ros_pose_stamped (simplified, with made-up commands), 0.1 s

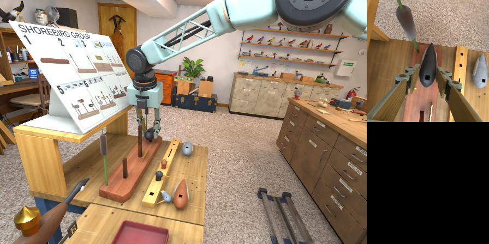R 1029 -507 892, 1 -30 -95, -100 -2 0, 44. Camera 780 215 1254, 12 -92 -37, -98 -17 9
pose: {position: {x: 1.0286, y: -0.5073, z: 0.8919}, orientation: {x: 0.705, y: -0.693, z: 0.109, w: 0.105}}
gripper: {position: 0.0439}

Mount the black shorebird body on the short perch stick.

pose: {position: {x: 1.0293, y: -0.5079, z: 0.8909}, orientation: {x: 0.705, y: -0.693, z: 0.110, w: 0.105}}
gripper: {position: 0.0582}
